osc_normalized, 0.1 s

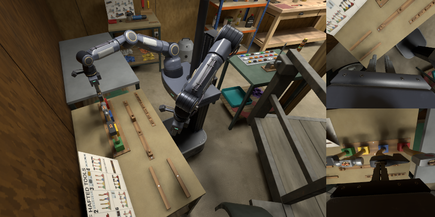R 656 -81 1070, 0 0 -100, 1 -100 0, 2. L 375 427 1085, 12 -12 -99, -71 -71 0, 23. Base. Camera 622 800 1746, -30 -60 -74, -89 45 -1

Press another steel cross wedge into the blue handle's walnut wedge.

[0.001, -0.003, -0.015, 0.000, 0.000, 0.000, 1.00, 0.000, 0.000, 0.000, 0.000, 0.000, 0.000, 0.58, 0.000, 0.000, 0.000]
